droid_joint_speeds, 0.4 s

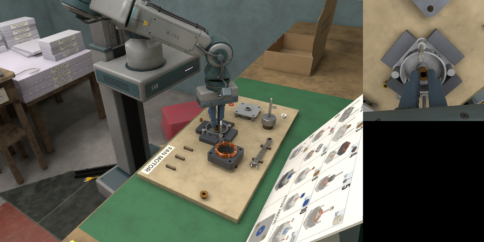R joints 67 64 72 119 -74 63 -102, 483 -111 61, 0 0 -100, -57 -82 0, 11. Torso joints 528. Camera 890 -704 545, -57 61 -55, 75 65 -5

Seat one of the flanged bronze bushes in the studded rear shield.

[-0.04, 0.04, -0.08, -0.01, -0.07, -0.05, 0.03, 0.90, 0.000]
